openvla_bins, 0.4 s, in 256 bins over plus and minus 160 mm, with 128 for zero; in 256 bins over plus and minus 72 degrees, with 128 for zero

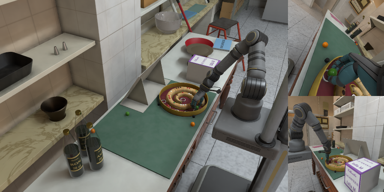R 328 68 1545, 1 80 60, -87 30 -39, 20, tips 13 22 104, 20 55 105, 6 54 106. Base. Camera 1045, 0 -79 -61

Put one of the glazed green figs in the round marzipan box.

127 137 135 128 128 128 15 128 128 128 128 128 128 128 128 128 128 128 128
